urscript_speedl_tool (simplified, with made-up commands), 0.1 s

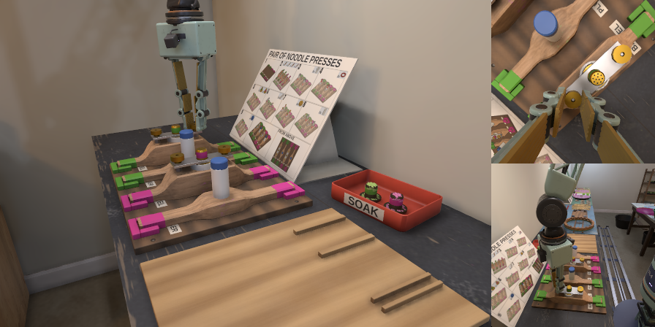R -142 233 898, 0 100 0, -89 0 46, 26. Camera 329, -1 37 93, 100 3 0

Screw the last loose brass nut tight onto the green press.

speedl(in_tool([-0.002, 0.000, 0.005, -0.06, -0.05, -0.02]), a=5)
rq_move(197)
